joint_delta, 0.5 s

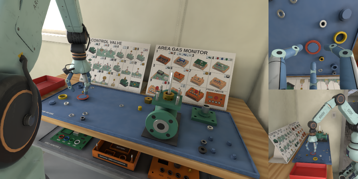R joints -26 29 100 -5 44 -31, 439 221 922, -1 0 -100, 49 87 -1, 67, tips 0 -42 146, 36 21 147, -36 21 147. Torso joints 270. Base. Camera -106 -242 1238, 86 30 -41, 36 -93 6

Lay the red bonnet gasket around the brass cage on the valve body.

R503520508500470499501t500500500i501501500m500501500 B500500500
